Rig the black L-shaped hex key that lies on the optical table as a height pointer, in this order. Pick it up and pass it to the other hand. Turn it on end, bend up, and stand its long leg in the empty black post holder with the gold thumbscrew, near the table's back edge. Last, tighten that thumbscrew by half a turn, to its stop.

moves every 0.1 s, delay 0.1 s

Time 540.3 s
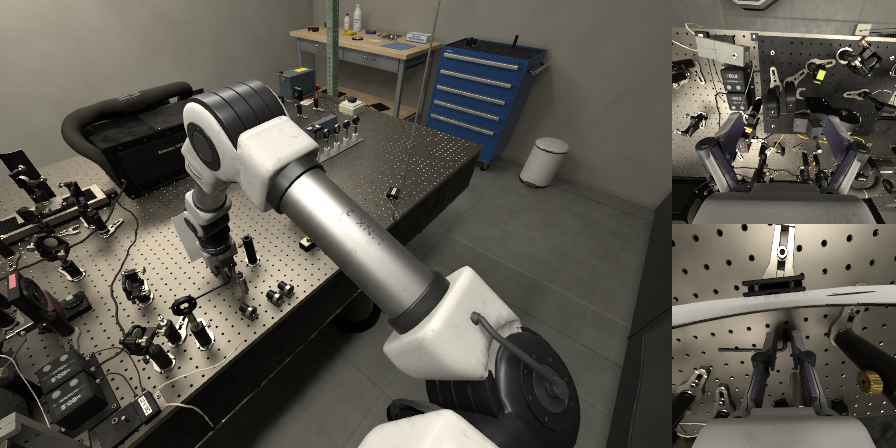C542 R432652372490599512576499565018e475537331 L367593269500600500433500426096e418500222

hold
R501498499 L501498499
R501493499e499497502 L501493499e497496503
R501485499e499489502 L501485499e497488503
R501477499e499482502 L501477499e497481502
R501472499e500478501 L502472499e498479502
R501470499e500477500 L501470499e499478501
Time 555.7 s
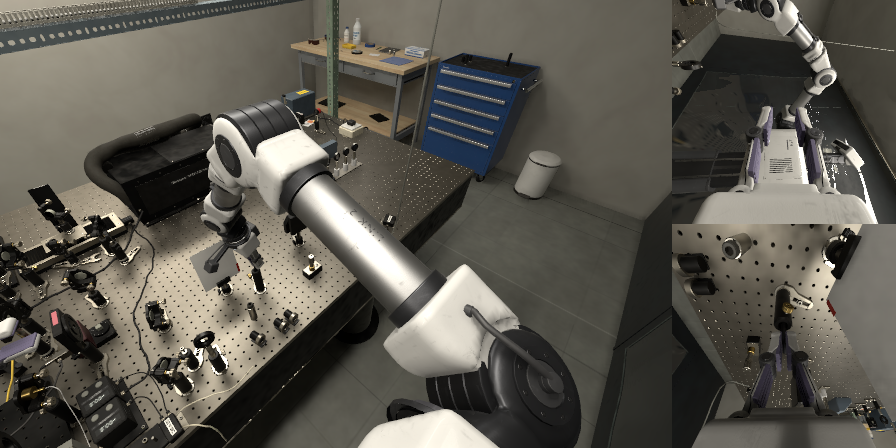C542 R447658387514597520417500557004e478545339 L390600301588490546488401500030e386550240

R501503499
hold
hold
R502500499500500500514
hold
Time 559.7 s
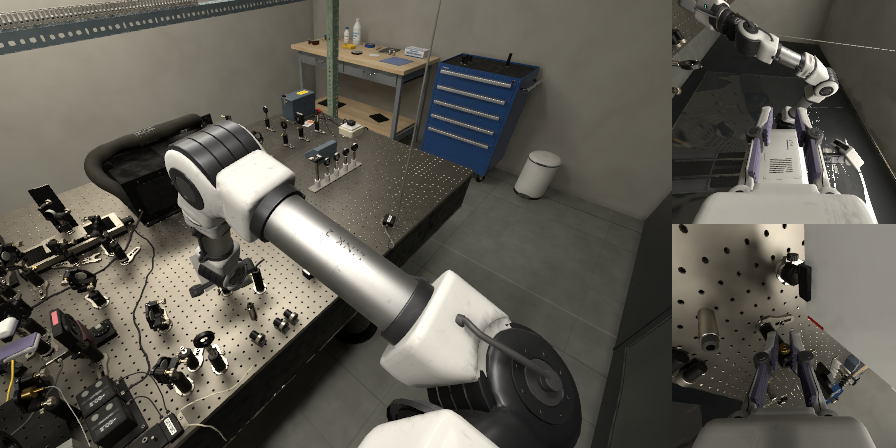C542 R439666379492583555450449570014e467548328 L389600301588490546488401500030e385550240

R500499498512500507500
R500499498514500509500
R500499498518500512500
R501499498520500514500
R502499499519499514500
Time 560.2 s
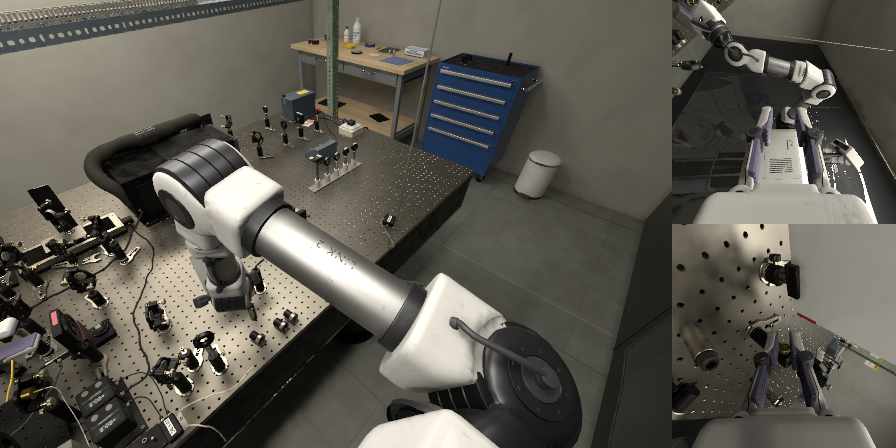C542 R439666379479562575463424553014e463555324 L389600301588490546488401500030e386550240

R502499499515499511500
R502499500510500507500
R502499500506500504511
hold
hold
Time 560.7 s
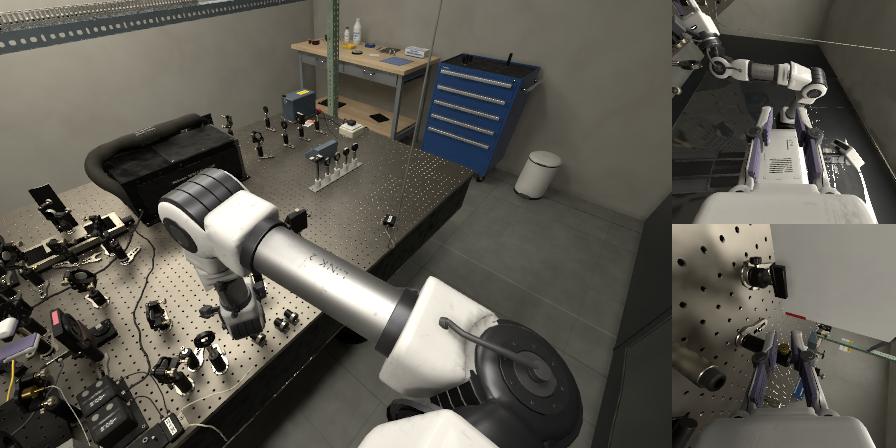C542 R440666379471546584473412539025e462563325 L390600301588489546488401500030e386550240

hold
R501499499496500497500
R500499499489501492500
R500498499483501487500
R500498499479500485500
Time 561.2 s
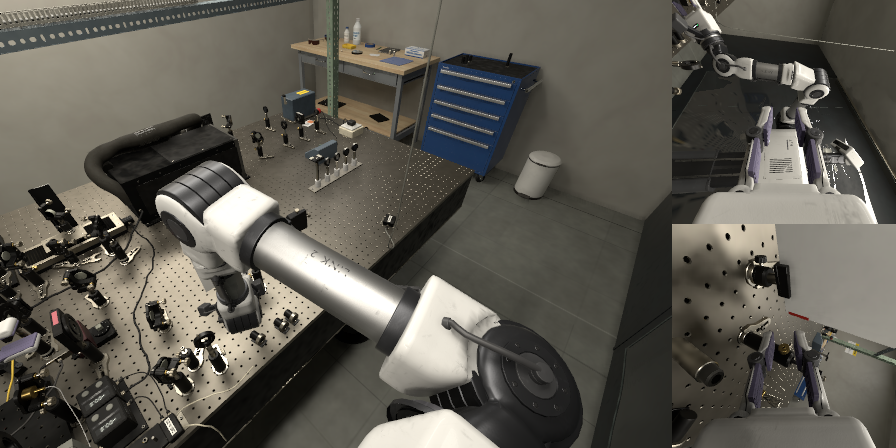C542 R440666379476555580467418547025e462560325 L390600301588489546488401500030e386550240

R500498499479500485500
R500498500481500488500
R500498500484500490500
R501498500488500493500
R502499500491500494500
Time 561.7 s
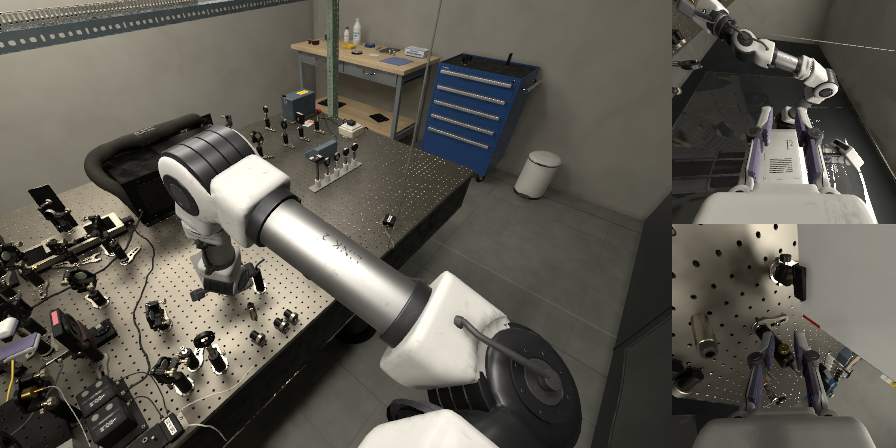C542 R439666379492582557451447569025e467548327 L389600301588489546488401500030e386550240

R503499500492500494500
R502499500492500495500
R502499500493500495500
R502499500494500495500
R502499499494499495500
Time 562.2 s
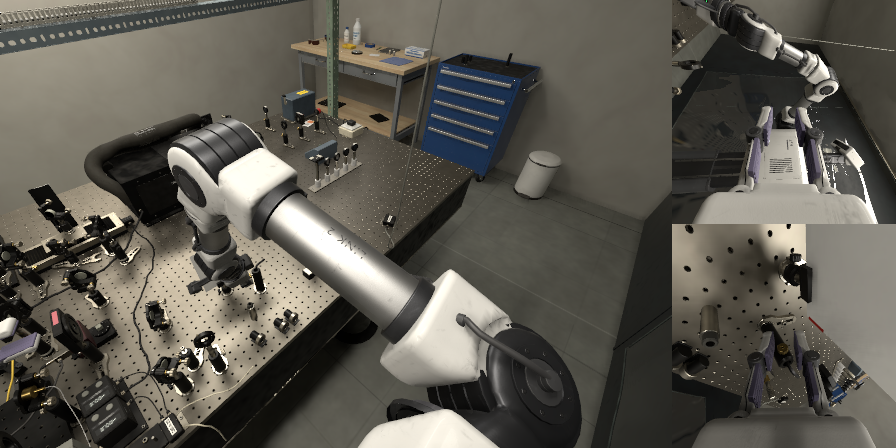C542 R439665380500589546447461575025e469548329 L389600301588490546488401500030e386550240

R502499499493500495500
R502499499492500495500
R502500499491500494500
R501500499490500493500
R501500499489500492500
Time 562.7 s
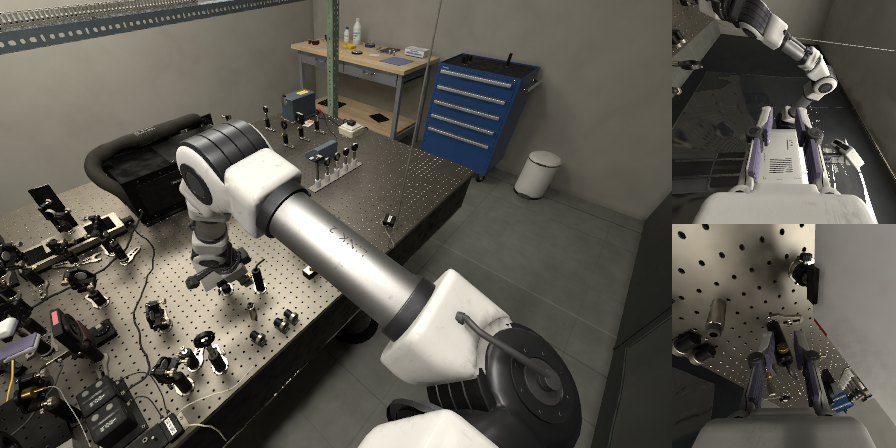C542 R439665380507593535444475579025e469549331 L390600301588490546488401500030e386550240

R501500499488500492500
R501499500488500493500
R502499500491500494500
R502499500494500496500
hold
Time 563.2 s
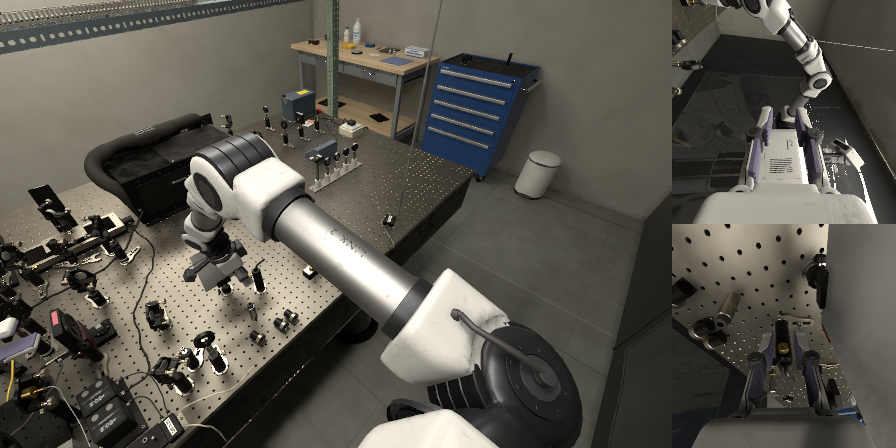C542 R439665380520596517442497582025e470555335 L390600301588490546488401500030e386549240

hold
hold
R502499499501499500475
hold
R501499499500500501500
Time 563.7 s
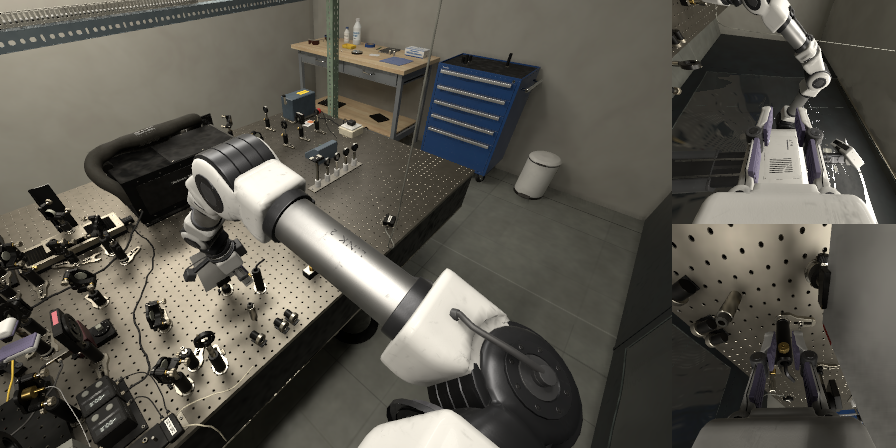C542 R439665380520596517442498581015e470555335 L390600301588489546488401500030e386550240

hold
R500499500501500501500
R500499499507500504500
R500499499512500508500
R500499499514500509500
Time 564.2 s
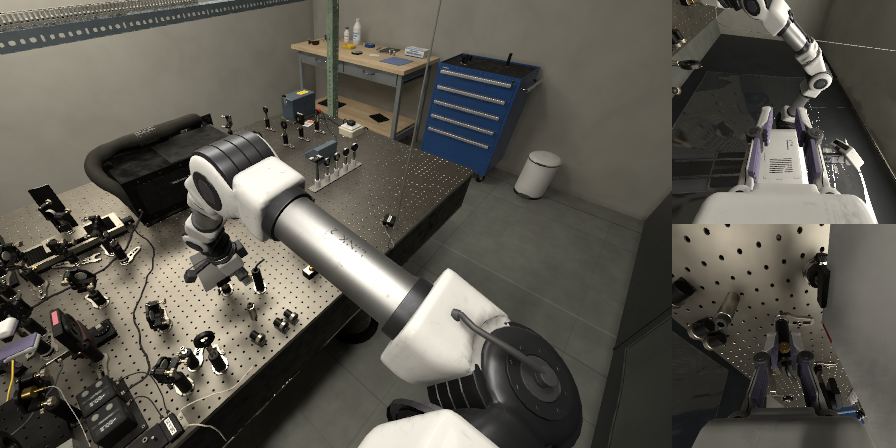C542 R439665380514596526443487581015e470552334 L389600301588489546488401500030e385550240

R500499499512500509500
R500499499510500508500
R500499499508499506500
R500499499507499505500
R500499499507500505500
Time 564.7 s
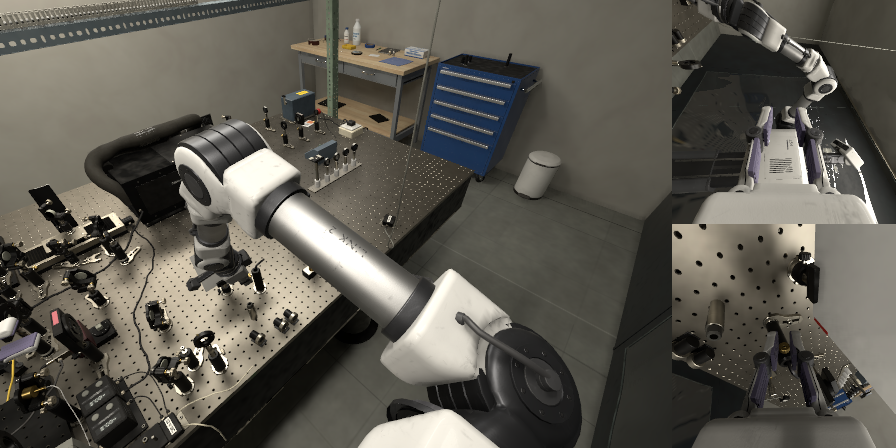C542 R439665380503591542445466577015e469548330 L389600302588489546488401500030e385550240

R501499500507500505500
R501499500506500505500
R501499500506500505500
R500499499507500505500
R500499499508500505500
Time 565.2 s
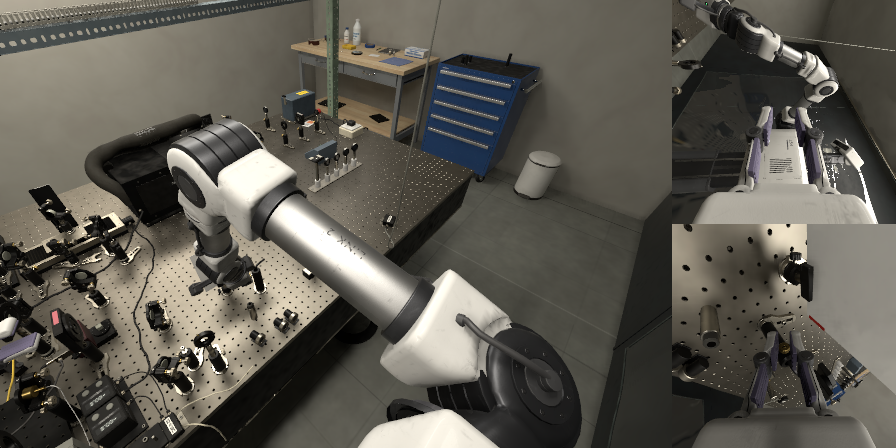C542 R439666380495585552449453572015e467548329 L389600302588489546488401500030e385550240

R500499499508500506500
R500499499510500507500
R500500498512500509500
R500500498516500511500
R500500498519499513500
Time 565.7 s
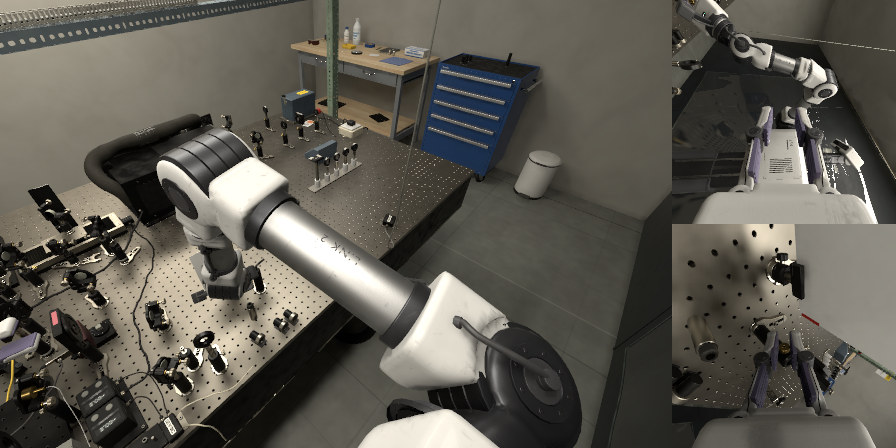C542 R439666379484571568457433561015e464551325 L389600301588490546488401500030e385550240

R501500499520499514500
R501500499518499513500
R501500500513500509500
R501499500508500505510
hold
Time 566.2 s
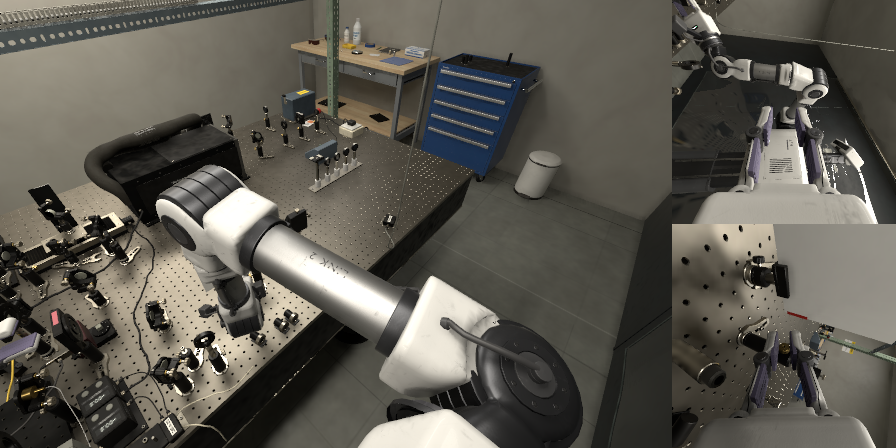C542 R440666379472548583471413540015e462561325 L390600301588490546488401500030e386550240

hold
hold
R502499500499500500500
R501499500493500495500
R500499500486500490500
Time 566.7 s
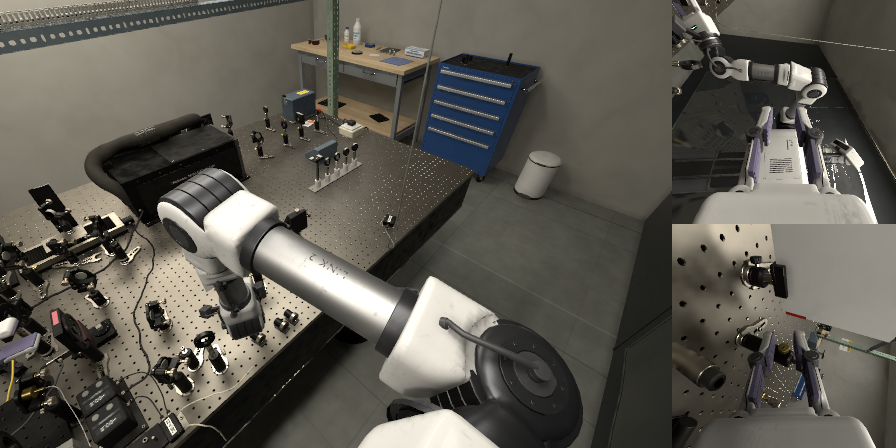C542 R440666379473549583470414542025e462561325 L390600301588489546488401500030e386550240

R499498499480500486500
R500498499478500485500
R500497499480500486500
R500498499483500489500
R501498500487500492500
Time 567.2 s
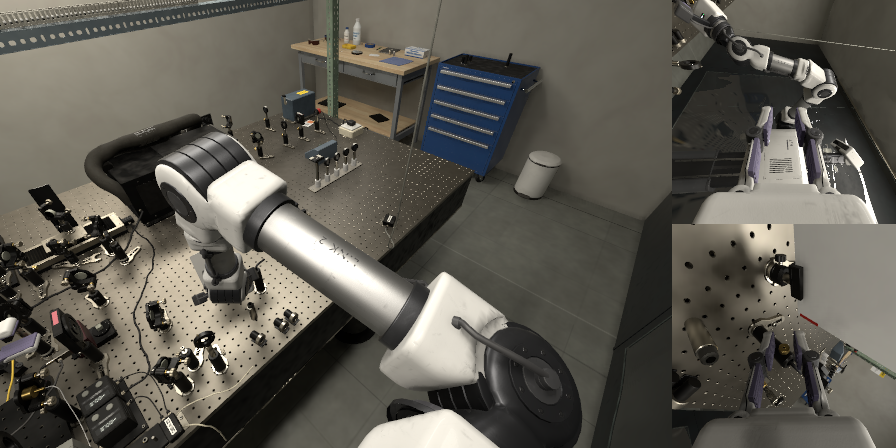C542 R439666379487576564454438564025e465551326 L389600301588489546488401500030e386550240

R501499500489500493500
R502499500491500494500
R502499500492500495500
R503499500493500495500
R502499500493500495500
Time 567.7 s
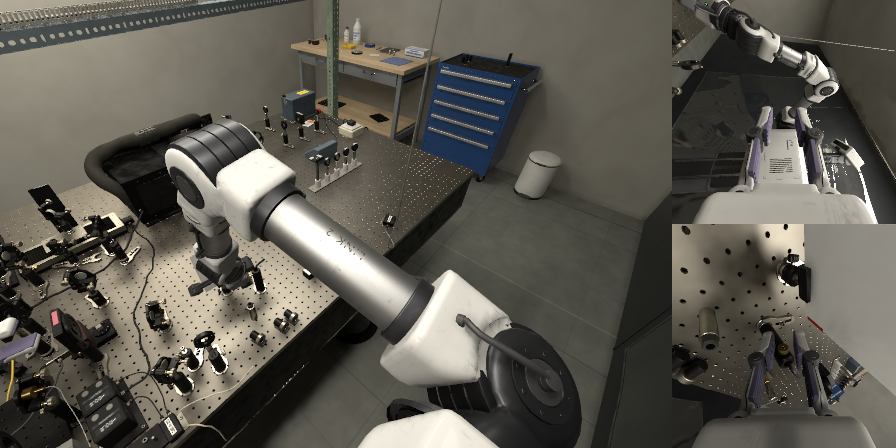C542 R439665380497587549448457574025e468548329 L390600301588489546488401500030e386550240

R502499499494500495500
R502499499494500495500
R502500499493500495500
R502500499492500495500
R501499499491500494500
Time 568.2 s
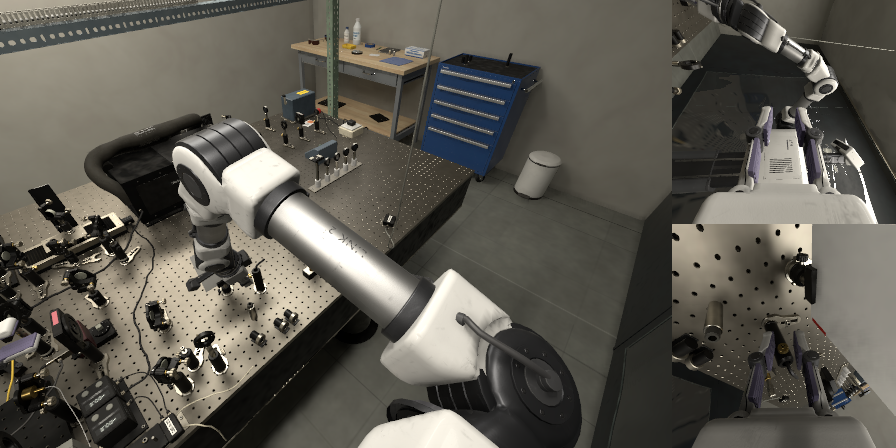C542 R439665380505592539445470578025e469548331 L390600301588489546488401500030e386550240

R501499499489500493500
R501500500488500491500
R502500500487500491500
R502499500489500493500
R502499499493499496500
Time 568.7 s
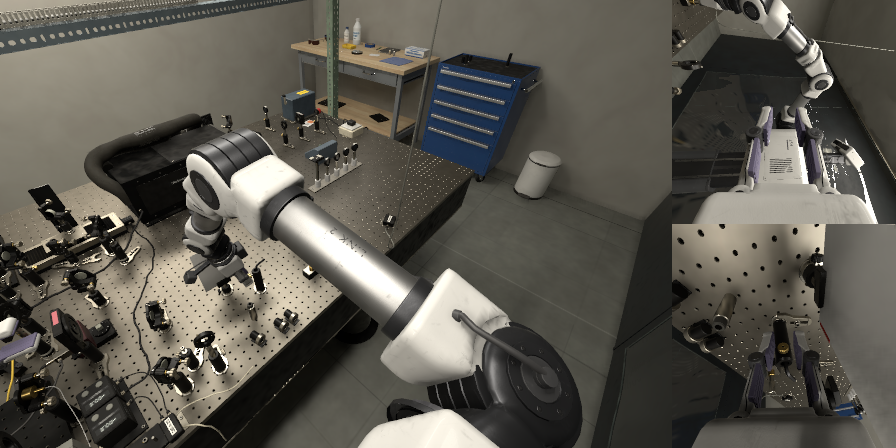C542 R439665380518596520442494582025e470554334 L390600301588490546488401500030e386550240

R501499499497499498500
R502499499499500499500
hold
hold
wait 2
R501499499500500500475
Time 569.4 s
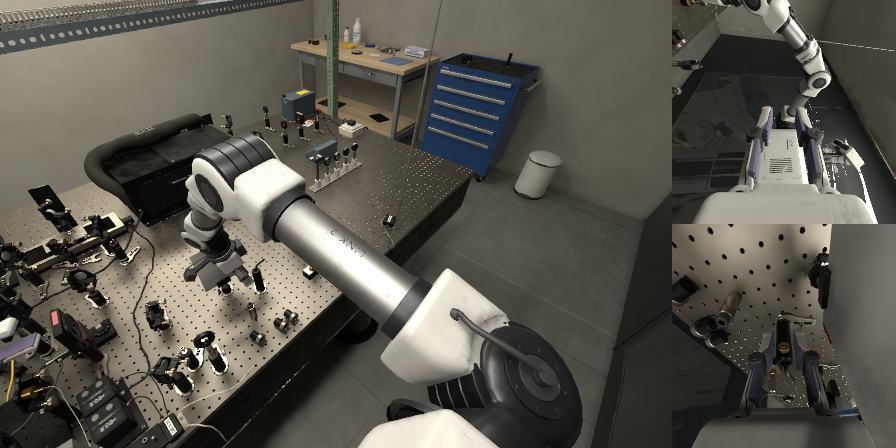C542 R439665380520596517442498581025e471555335 L390600301588489546488401500030e386550240

hold
hold
hold
R501499500501500501500
R500499500507500505500
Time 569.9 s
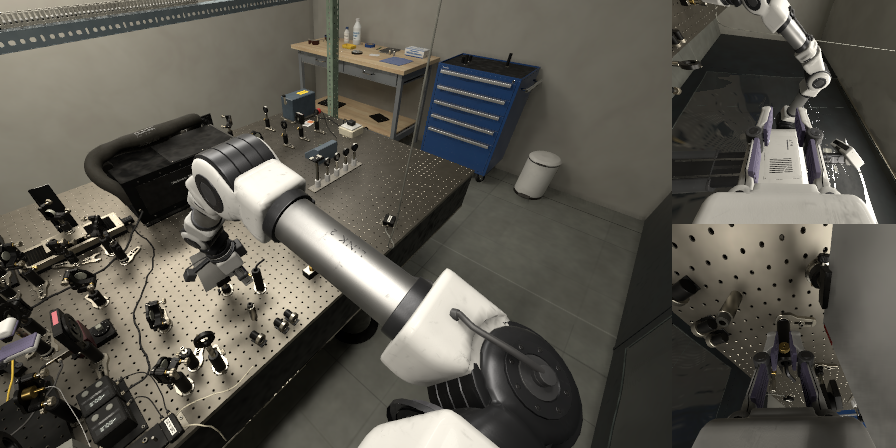C542 R439665380520596517442498581015e470555335 L390600301588490546488401500030e386550240

R500499499512500508500
R500499499513500509500
R500499499512500509500
R500499499510499508500
R500499499508499506500
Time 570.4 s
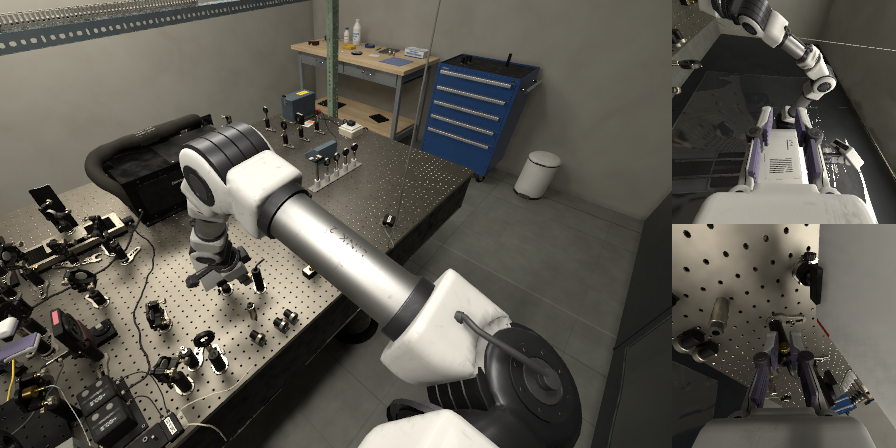C542 R439665380507593536444474579015e469550332 L389600302588489546488401500030e385550241

R501499500507500505500
R501499499507500505500
R501499500507500505500
R501499500506500505500
R501499500506500505500
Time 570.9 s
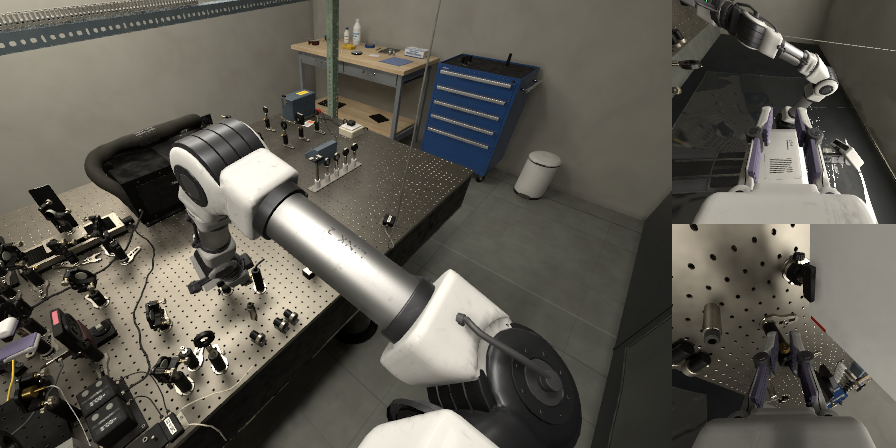C542 R439666380498588548447458574015e468548330 L389600302588489546488401500030e385550241

R501499499507500505500
R500499499508500505500
R500499499509500506500
R500499499510500507500
R500500498512500508500
